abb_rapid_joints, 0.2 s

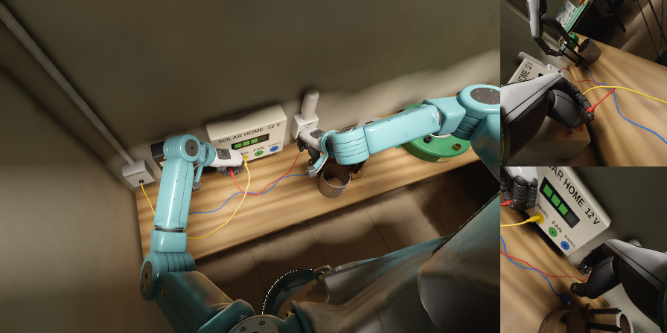R joints 85 21 -95 113 39 -87 86, 465 -29 178, 4 -7 -100, 99 14 3, 32, tips 15 23 124, 21 71 125, 4 71 125. L joints 42 33 -28 87 76 -85 -64, 500 197 124, 11 -2 -99, -4 100 -3, 6, tips 14 -33 124, 20 -55 125, 4 -53 126. Torso joints 350. Base. Camera 118 229 821, 48 -11 -87, -27 -96 -3
T_ROB_R: MoveAbsJ [84.9,21.3,-94.7,113.2,38.5,-87.0,86.0], vmax, fine, tool0;
T_ROB_R: g_MoveTo 32.5;
T_ROB_R: Set_thumb [15.2,23.3,124.2];
T_ROB_R: Set_index [20.6,70.7,125.5];
T_ROB_R: Set_middle [3.8,70.8,124.9];
T_ROB_L: MoveAbsJ [42.0,32.6,-27.6,87.2,75.7,-84.5,-63.9], vmax, fine, tool0;
T_ROB_L: g_MoveTo 6.4;
T_ROB_L: Set_thumb [14.3,-32.8,124.4];
T_ROB_L: Set_index [20.0,-55.0,124.7];
T_ROB_L: Set_middle [4.4,-53.5,125.6];
Set_torso [350.4];
Set_base [0.0,0.0,0.0];

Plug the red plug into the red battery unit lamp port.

T_ROB_R: MoveAbsJ [85.0,21.8,-94.5,113.4,39.3,-89.6,89.2], vmax, fine, tool0;
T_ROB_R: g_MoveTo 32.8;
T_ROB_R: Set_thumb [15.4,23.6,124.3];
T_ROB_R: Set_index [20.6,70.8,125.4];
T_ROB_L: MoveAbsJ [41.8,32.7,-27.5,87.4,75.6,-84.3,-63.8], vmax, fine, tool0;
T_ROB_L: g_MoveTo 0.0;
T_ROB_L: Set_thumb [16.9,-53.9,116.8];
T_ROB_L: Set_index [19.8,-44.4,120.3];
T_ROB_L: Set_middle [4.7,-45.6,121.8];
Set_base [0.1,0.0,0.0];
